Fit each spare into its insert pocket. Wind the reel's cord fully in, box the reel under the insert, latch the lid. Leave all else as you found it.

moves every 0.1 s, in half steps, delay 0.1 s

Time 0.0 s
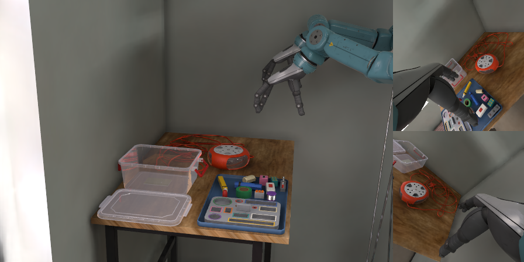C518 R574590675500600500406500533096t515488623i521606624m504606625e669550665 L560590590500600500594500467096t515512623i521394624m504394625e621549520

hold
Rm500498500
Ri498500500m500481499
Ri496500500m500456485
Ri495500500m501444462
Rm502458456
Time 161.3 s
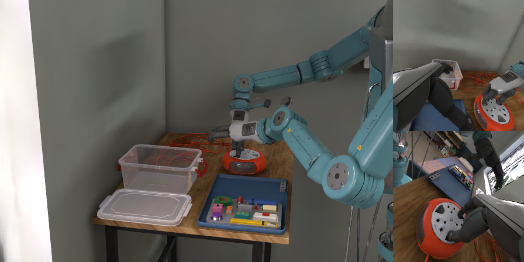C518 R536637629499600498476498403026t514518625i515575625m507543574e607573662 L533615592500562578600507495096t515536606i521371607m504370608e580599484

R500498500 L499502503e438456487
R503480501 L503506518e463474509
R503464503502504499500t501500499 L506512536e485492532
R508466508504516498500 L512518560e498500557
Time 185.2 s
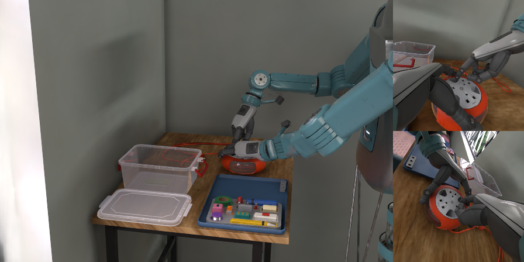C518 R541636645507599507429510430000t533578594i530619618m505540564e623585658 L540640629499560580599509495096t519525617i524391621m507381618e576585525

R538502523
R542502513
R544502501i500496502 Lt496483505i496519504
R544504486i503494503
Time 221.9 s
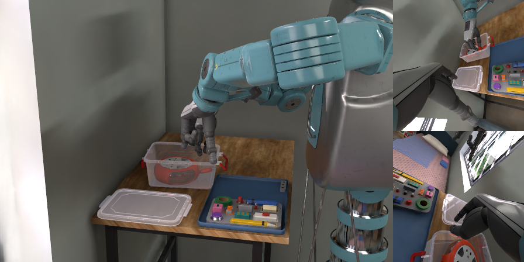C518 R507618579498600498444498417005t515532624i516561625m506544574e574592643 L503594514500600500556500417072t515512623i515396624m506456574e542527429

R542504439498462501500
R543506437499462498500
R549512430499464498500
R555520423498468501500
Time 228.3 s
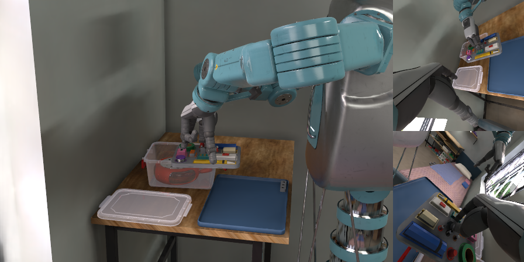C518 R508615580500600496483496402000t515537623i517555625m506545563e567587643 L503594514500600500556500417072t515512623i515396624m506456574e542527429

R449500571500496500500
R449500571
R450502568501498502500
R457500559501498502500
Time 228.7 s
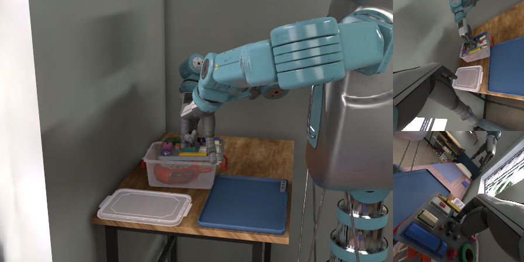C518 R498615595500600496485496401000t515537623i517555625m506545563e563582646 L503594514500600500556500417072t515512623i515396624m506456574e542527429

R466500549
R475500534502498499500
R483498522
R491498510
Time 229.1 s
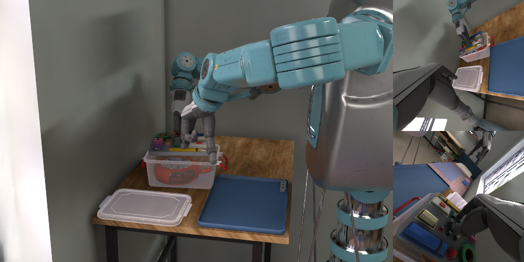C518 R491616605500600496487496401000t515537623i517555625m506545563e559578647 L503594514500600500556500417072t515512623i515396624m506456574e542527429

hold
hold
hold
hold
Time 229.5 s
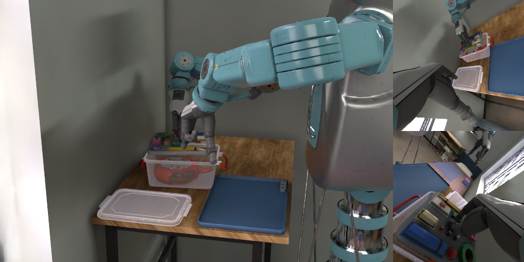C518 R490615606500600497487497401000t515537623i517555625m506545563e558577647 L503594514500600500556500417072t515512623i515396624m506456574e542527429

hold
hold
hold
R509510501493506505500
R516522502490512508500
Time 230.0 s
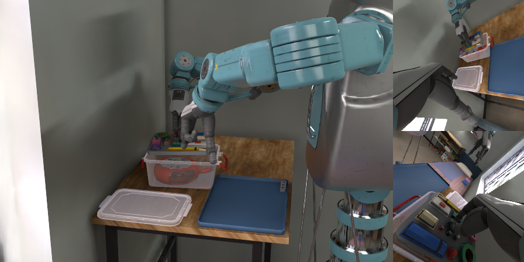C518 R490616606500600496486496401000t515537623i517555625m506545563e558577647 L503594514500600500556500417072t515512623i515396624m506456574e542527429

R512532504494512507500
R504538500497506503500
R499536498
R500530500
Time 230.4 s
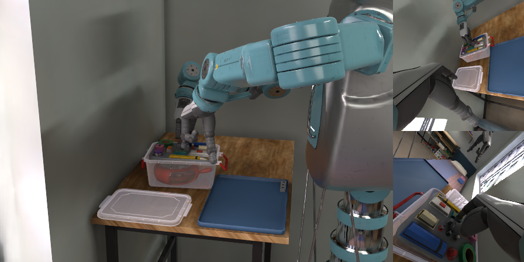C518 R492623606496600492480491402000t515537623i517555625m506545563e565582648 L503594514500600500556500417072t515512623i515396624m506456574e542527429

R501522502
R502518499t505529486
R499512498
R500510500
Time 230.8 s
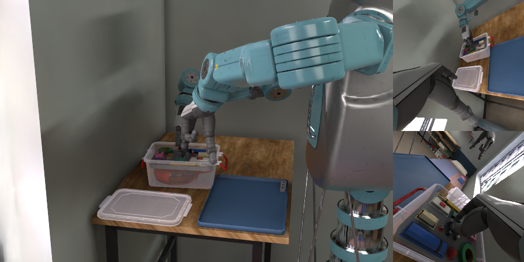C518 R492628606496600492480491402000t516537623i517555625m506545563e565583647 L503594514500600500556500417072t515512623i515396624m506456574e542527429

hold
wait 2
R500504500t502515495i502484494 Lt500492502i500507501
Rt500499500i500499500 Lt500487502i500512501
Ri500501500 Lt500486501i500512500
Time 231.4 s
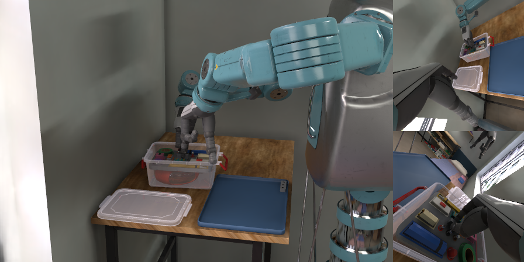C518 R492629606495600492480491402000t516537623i516556626m506545563e565584647 L503594514500600500556500417069t515511623i515398625m506456574e542527429

Rt500498500i500501500 Li500507499
Ri500502500 Li500507499
Rt500498500i500502500 Lt500497498i500511500
R500500500t500497500i500503499 Lt500492500i500505500
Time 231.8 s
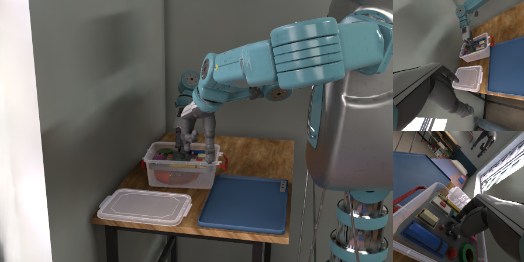C518 R492629606496600492480491402002t515535624i516558626m506545563e565584647 L503594514500600500556500417048t515496625i515411625m506456574e542527429

Rt501496500 Lt500490500i500505500
Lt500495500i500504500
Lt501488499i501516498m500500497
Rt500497500 Lt500498500i500501500m500501500
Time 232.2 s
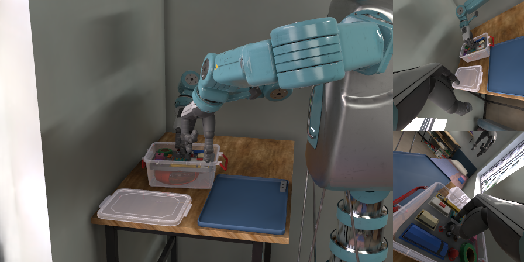C518 R492629606496600492480491402005t516533623i516561625m506545563e565584647 L503594514500600500556500417036t515488624i516419625m506456574e542527429

Lt500493500i500505500m500501500
Lt499503500i499493501m500500502
Lt500502500
hold
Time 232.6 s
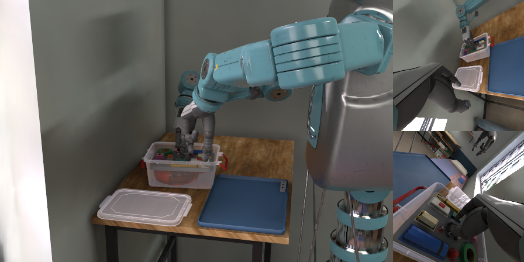C518 R492629606496600492480491402006t516532623i516561625m506545563e565584647 L503594514500600500556500417026t515482624i516425625m506457574e542527429

hold
R500490500
R500470500
R499450498500502500500t500499501m500500501
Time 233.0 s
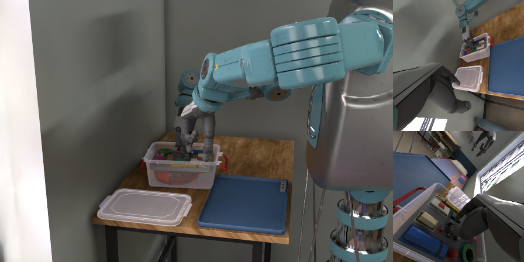C518 R492628606496600492480491402007t516531623i516561625m506545563e565584647 L503594514500600500556500417032t515485624i515421626m506456575e542527429

R497442497500508500500t500501501m500501503
R494454490500516500500t500494501i499509501m500499506
R489476483499528498500t500488500i499514500m500497506
R487494479501536497500t499485500i499516500m500499506
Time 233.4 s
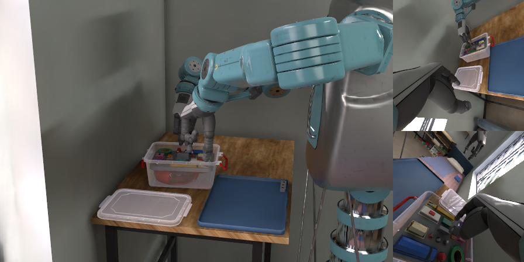C518 R491617604495600493472492404012t516528624i516566626m506545568e565582649 L503594514500600500556500417032t515485624i515421626m506456575e542527429

R485500478501538497500t500489500m500500505
R484500476499536498500t500494500
R484500476499536498500i500502500
R486500477501538497500m500500501
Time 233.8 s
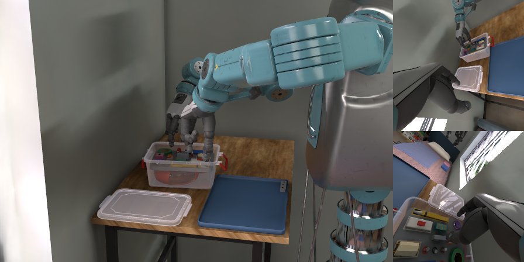C518 R488617600495600494447493416031t515515624i515579625m506544573e566584647 L503594514500600500556500417032t515485624i515421626m506456575e542527429

R486500477502538499500
R485500478500538500500
R485500478499538498500
R486500477501536497500 L491506504502494499500
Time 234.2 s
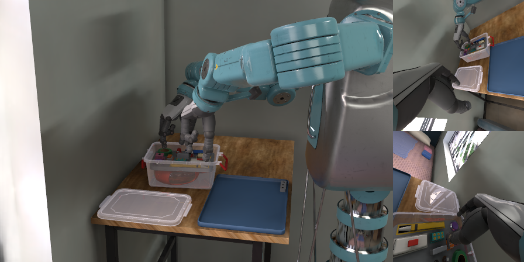C518 R485617595495600496426494434032t515515624i515579625m506544574e567587644 L503594514500600500556500417032t515485624i515421626m506456575e542527429

R486500477501536497500 L473518509505486496500
R485500478501538497500 L457530516508478494500
R485500478501538497500 L446538520510470494500
R485500478502538499500 L441542520512466493500
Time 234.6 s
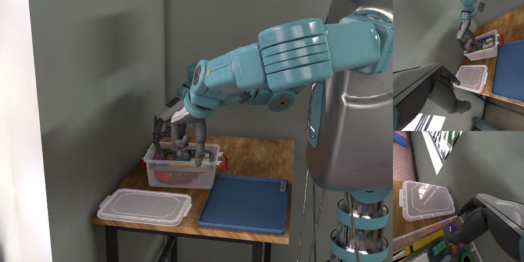C518 R482617591497600498410496456032t515515624i515579625m506544574e565589637 L497599517503600505566501425032t515485624i515421626m506456575e538528431

R485500478502538499500e488504466 L439542521512466493500
R486500477501536497500e483496475 L439542521513466495500
R485500480501536497500e478490479 L437542521511466495500
R485500478502538499500e476488478 L439544521510466494500
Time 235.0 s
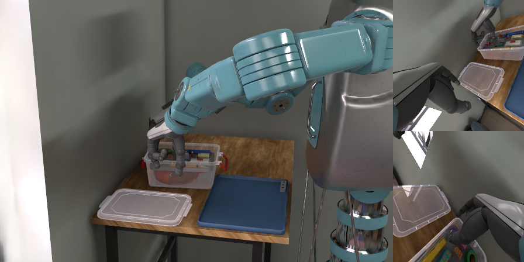C518 R478617586498600499402498482032t515515624i515579625m506544574e562590630 L484608522507599514582503443032t515485624i515421626m506456575e530533438

R485500478500538500500e475488471 L439544521512466493500
R485504478499536498500 L439544521513466495500
R485516478501536497500 L439544521511466495500
R489536483501528497500 L445554518510468494500
